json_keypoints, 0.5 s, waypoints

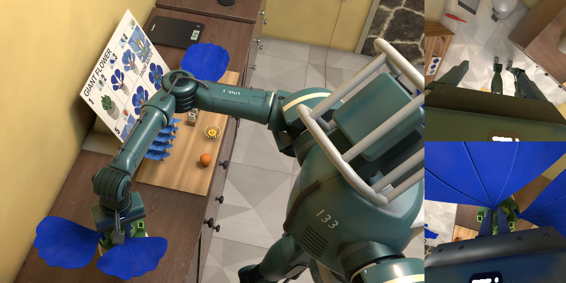R 510 -121 215, -1 0 -100, 98 19 -2, 11. L 407 235 298, 0 0 -100, 0 -100 0, 110. Base. Camera 467 447 1242, -17 -61 -78, -98 21 5
{"right": {"points": [511.5, -120.1, 335.2, 494.4, -123.6, 215.5, 525.1, -117.8, 215.0]}, "left": {"points": [406.8, 234.9, 417.6, 407.0, 169.8, 297.6, 407.0, 299.8, 297.6]}, "base": [0.0, 0.0, 0.000]}

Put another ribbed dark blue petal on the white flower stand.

{"right": {"points": [511.5, -120.1, 330.2, 487.1, -125.1, 210.6, 532.4, -116.4, 209.9]}, "left": {"points": [406.9, 234.8, 417.6, 407.1, 169.8, 297.6, 407.1, 299.8, 297.6]}, "base": [-0.1, 0.1, 0.000]}
